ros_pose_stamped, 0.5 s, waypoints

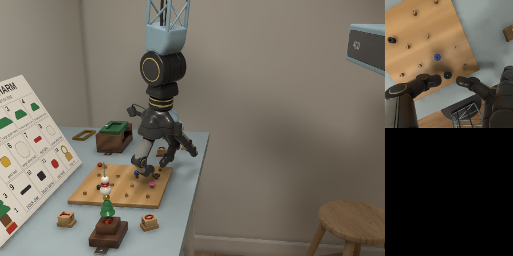R 616 -153 841, 10 -11 -99, -55 -83 4, 29, tips 0 -27 158, 30 123 159, 0 25 160, -30 124 157. Base. Camera 482 778 1261, 4 -95 -31, -100 -4 0
pose: {position: {x: 0.6157, y: -0.1531, z: 0.8407}, orientation: {x: 0.956, y: -0.284, z: 0.063, w: 0.040}}
gripper: {position: 0.0292}
thumb: {thumb_x: 0.0000, thumb_y: -0.0275, thumb_z: 0.1576}
index: {index_x: 0.0303, index_y: 0.1226, index_z: 0.1589}
middle: {middle_x: 0.0000, middle_y: 0.0250, middle_z: 0.1597}
ring: {ring_x: -0.0303, ring_y: 0.1244, ring_z: 0.1571}
base: {forward: 0.0000, left: 0.0000, turn_left: 0.000}

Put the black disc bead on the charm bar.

pose: {position: {x: 0.6165, y: -0.1531, z: 0.8230}, orientation: {x: 0.956, y: -0.284, z: 0.063, w: 0.036}}
gripper: {position: 0.0293}
thumb: {thumb_x: 0.0000, thumb_y: -0.0276, thumb_z: 0.1575}
index: {index_x: 0.0303, index_y: 0.1247, index_z: 0.1569}
middle: {middle_x: 0.0000, middle_y: 0.0251, middle_z: 0.1596}
ring: {ring_x: -0.0303, ring_y: 0.1238, ring_z: 0.1578}
